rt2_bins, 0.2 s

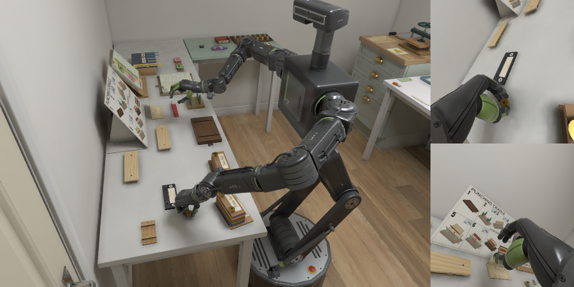R 523 -382 181, 64 -20 -74, 71 -23 67, 31, tips 15 24 124, 23 70 125, 6 70 125, -10 40 66, -21 40 59. L 553 202 19, -1 1 -100, -77 64 1, 16, tips 15 -31 125, 24 -62 126, 6 -62 125, -10 -41 59, -21 -40 53. Base. Camera 636 999 927, -18 -78 -60, -98 21 1

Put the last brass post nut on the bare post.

0 128 128 128 128 128 128 174 128 128 128 128 128 128 128 128 128 128 128 128 128 128 128 128 128 143 128 128 128 254 128 128 128 128 128 128 128 128 128 128 128 128 128 128 128 128 128 128
